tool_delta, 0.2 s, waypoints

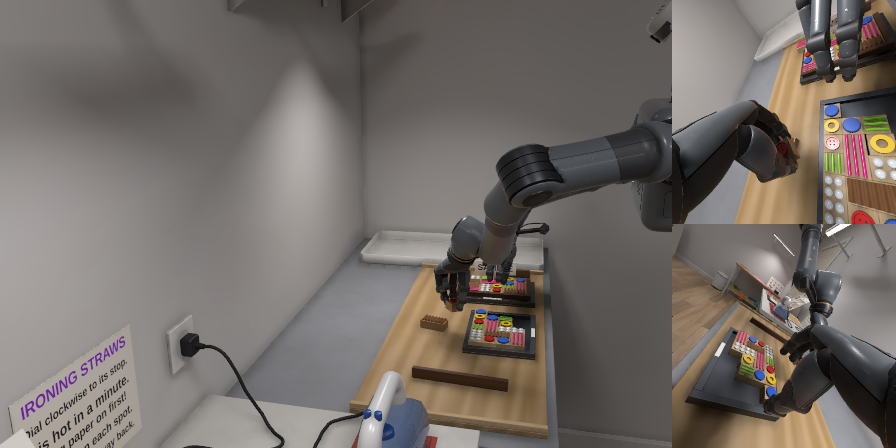R 406 583 1587, -20 92 -34, -48 -40 -79, 72, tips 16 3 124, 28 91 125, 6 91 125, -13 40 67. L 276 608 1492, 2 100 -5, 31 -5 -95, 27, tips 17 -26 124, 26 -69 125, 6 -69 124, -14 -42 57. Base. Camera 709, -1 26 97, 100 3 0

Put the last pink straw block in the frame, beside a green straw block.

R462468486508489526503t500499500i500501500m500502500r500500500 L551509503494500522486t501491498i500504499m500504499r500500500 B500500500
